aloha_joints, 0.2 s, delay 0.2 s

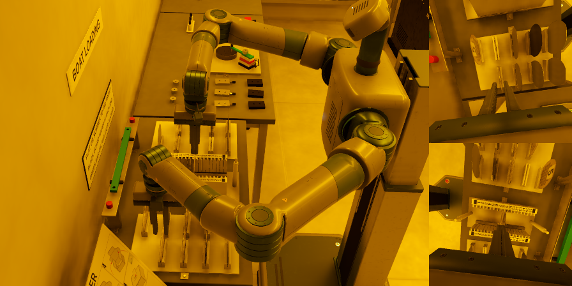R joints 98 17 -95 104 96 -86 -4, 551 0 164, 2 -1 -100, 100 1 2, 0. L joints 92 49 -93 97 91 -88 -42, 631 310 124, 0 0 -100, -100 0 0, 19. Torso joints 680. Base. Camera 476 1219 1191, 1 -77 -63, -100 -2 2
[1.602, 0.848, -1.627, 1.696, 1.582, -1.532, -0.725, 0.15, 1.716, 0.296, -1.659, 1.809, 1.670, -1.498, -0.071, 0.00, 0.680, 0.000, 0.000, 0.000]

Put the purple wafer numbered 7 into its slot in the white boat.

[1.596, 0.846, -1.629, 1.696, 1.577, -1.526, -0.722, 0.15, 1.708, 0.297, -1.667, 1.811, 1.660, -1.489, -0.071, 0.00, 0.681, 0.000, 0.000, 0.000]
